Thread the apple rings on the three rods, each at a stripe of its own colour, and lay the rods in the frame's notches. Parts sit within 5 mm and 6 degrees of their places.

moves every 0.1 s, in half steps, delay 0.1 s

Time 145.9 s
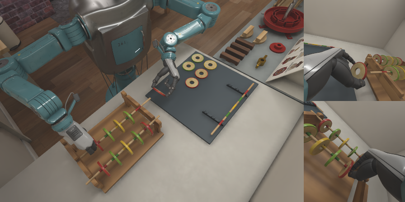C556 R434663309500600500571500429000t515537625i516555626m506544567e359623369 L497662369439548436427498568041t515492624i515416626m507456567e561642465

L487508487
hold
L500500500498500500500
hold
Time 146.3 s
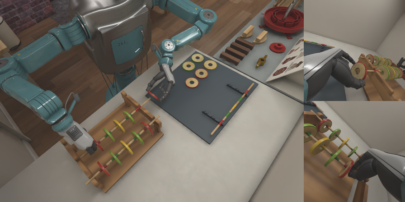C556 R434663309500600500571500429000t515537625i516555626m506544567e359623369 L493663366435540436430500571041t515492624i515416626m507456567e559648464

hold
hold
hold
hold
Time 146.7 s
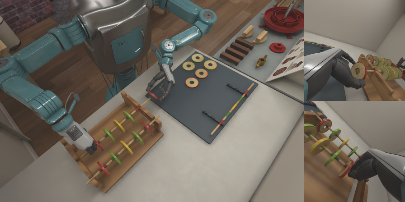C556 R434663309500600500571500429000t515537625i516555626m506544567e359623369 L492663366434539435430500571041t515492624i515416626m507456567e559649465

hold
hold
hold
hold
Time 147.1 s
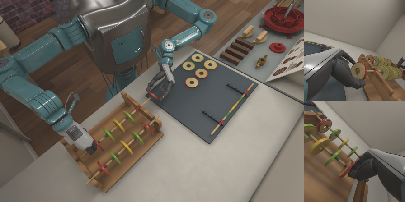C556 R434663309500600500571500429000t515537625i516555626m506544567e359623369 L493663366434539435430500571041t515492624i515416626m507456567e559649465

L487500489497500505500
L476500477492500510500
L471500472488500511500t501495500m500499499e465556484
R500498500 L473502473488500511500e466554487
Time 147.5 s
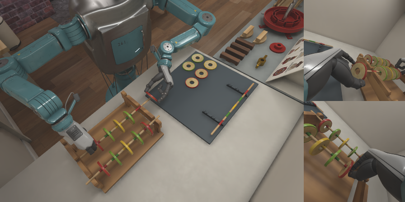C556 R434663309500600500571500429000t515537625i516555626m506544567e359623369 L490663364433535434430500571041t515492624i515416626m507456567e557651463

L479496480
R498494500 L487484487497498503500
R498482500 L492474492
R500468500 L494466493500500500500
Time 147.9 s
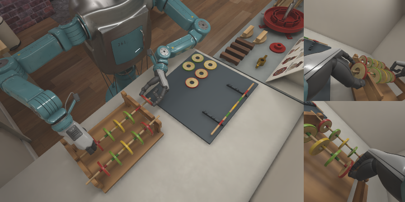C556 R434663309500600500571500429000t515537625i516555626m506544567e359623369 L485662359432528432430500571041t515492624i515416626m506455566e551658460

R502456500 L492454494503500497500
R498454499 L487450489506500492500e499444469
R487464487 L474462475510500489500e484440457
R476482475 L460480460513500487500e465448447
